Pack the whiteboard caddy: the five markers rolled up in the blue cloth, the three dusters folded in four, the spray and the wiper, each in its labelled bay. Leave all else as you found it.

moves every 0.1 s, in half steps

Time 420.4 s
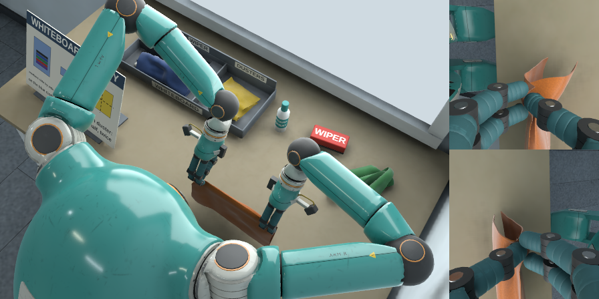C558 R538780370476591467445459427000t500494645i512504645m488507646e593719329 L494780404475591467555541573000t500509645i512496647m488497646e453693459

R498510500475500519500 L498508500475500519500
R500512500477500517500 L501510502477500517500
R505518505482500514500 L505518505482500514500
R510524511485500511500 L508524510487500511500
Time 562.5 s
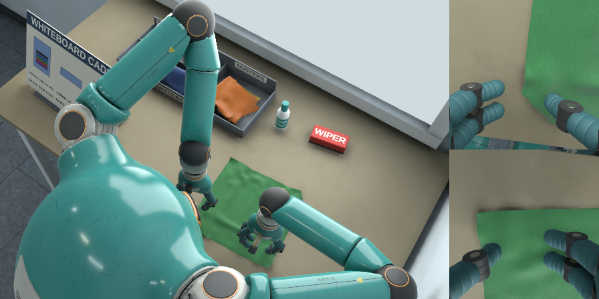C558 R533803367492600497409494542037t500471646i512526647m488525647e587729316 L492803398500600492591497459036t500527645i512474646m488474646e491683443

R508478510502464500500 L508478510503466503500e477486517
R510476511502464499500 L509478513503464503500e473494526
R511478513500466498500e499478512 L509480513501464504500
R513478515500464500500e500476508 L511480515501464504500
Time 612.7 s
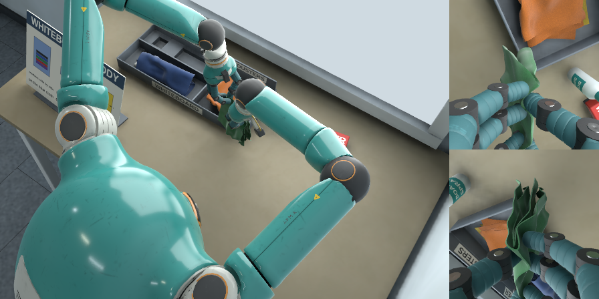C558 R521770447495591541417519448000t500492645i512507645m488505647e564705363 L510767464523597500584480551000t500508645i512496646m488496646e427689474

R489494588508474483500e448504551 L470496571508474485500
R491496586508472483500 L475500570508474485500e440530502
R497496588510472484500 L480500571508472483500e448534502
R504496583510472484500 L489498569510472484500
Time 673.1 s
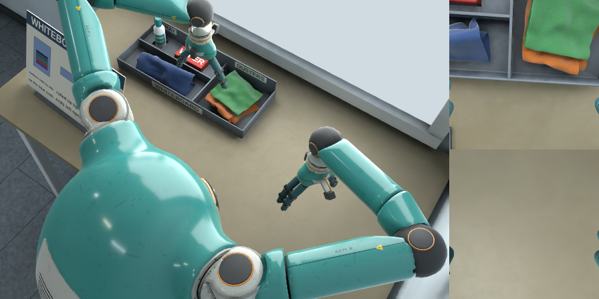C558 R564780394500600500408500461126t500425646i512574646m488574647e594707328 L494771484502600504583500445126t500575645i512426647m488426647e419701484

L514498452
L514498450498500501500
L514498450
L514498452
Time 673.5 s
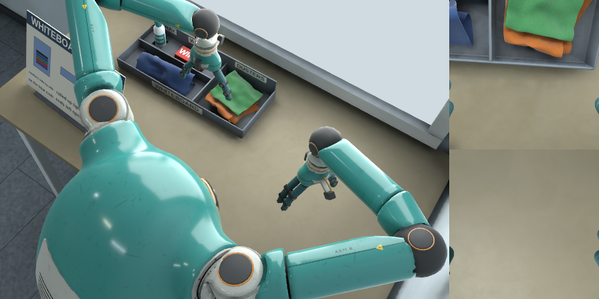C558 R564780394500600500408500461126t500425646i512574646m488574647e594707328 L497770473501600503583500445126t500575645i512426647m488426647e423700485

L514498450498500501500e528486503
L514498450
L514498452
L512500450498502501500
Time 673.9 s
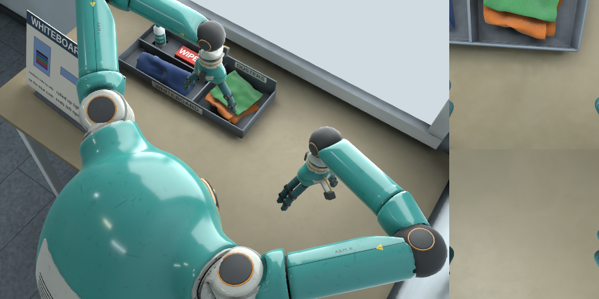C558 R564780394500600500408500461126t500425646i512574646m488574647e594707328 L500770462501600502583501445126t500575645i512426647m488426647e430698486

L514500450
L516500452498500500500
L516500452
L514500452498500501500
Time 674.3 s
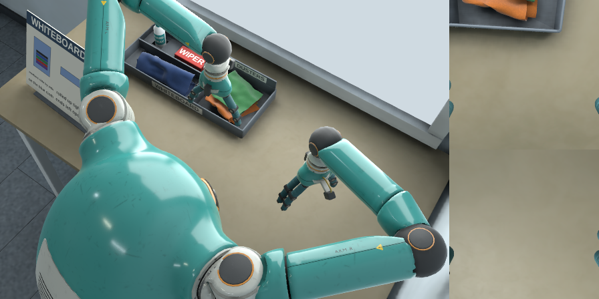C558 R564780394500600500408500461126t500425646i512574646m488574647e594707328 L504770452500600501583500444126t500575645i512426647m488426647e439696487

L512500462
L509500471
L504500484
hold
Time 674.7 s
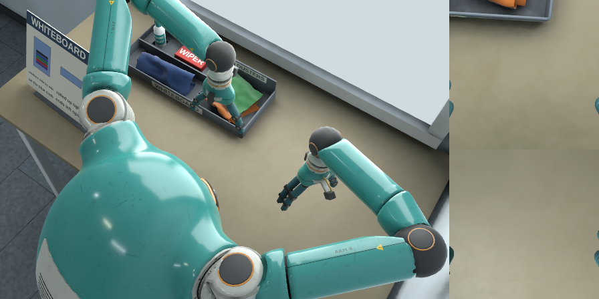C558 R564780394500600500408500461126t500425646i512574646m488574647e594707328 L505770446500600500583500444126t500575645i512426647m488426647e445696486

hold
hold
hold
hold
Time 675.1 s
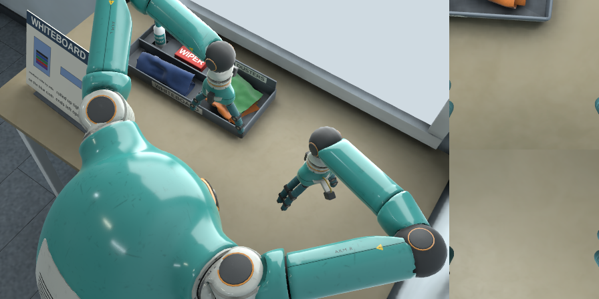C558 R564780394500600500408500461126t500425646i512574646m488574647e594707328 L505770446500600500583500444126t500575645i512426647m488426647e445696486

hold
hold
hold
hold
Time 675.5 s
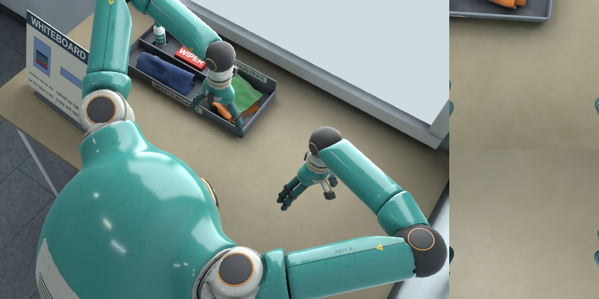C558 R564780394500600500408500461126t500425646i512574646m488574647e594707328 L505770446500600500583500444126t500575645i512426647m488426647e445696487

done
